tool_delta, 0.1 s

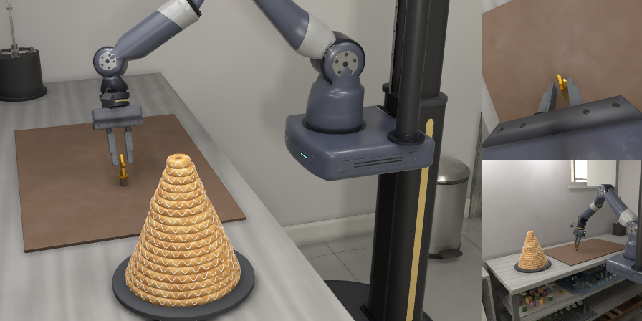R -276 651 1536, 10 94 -33, -96 0 -29, 24. Base. Camera 725, 0 39 92, 100 0 0

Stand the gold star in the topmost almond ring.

R499500504500500500500 B500500500
